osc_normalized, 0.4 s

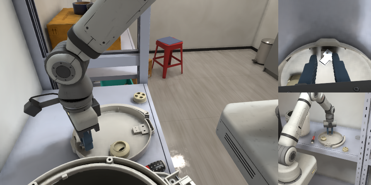R 103 600 28, 0 0 -100, 90 43 0, 26. Camera -240 512 408, 82 -12 -57, -14 -99 1

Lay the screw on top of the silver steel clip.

[0.126, 0.023, 0.181, 0.004, -0.013, -0.175, 0.52]
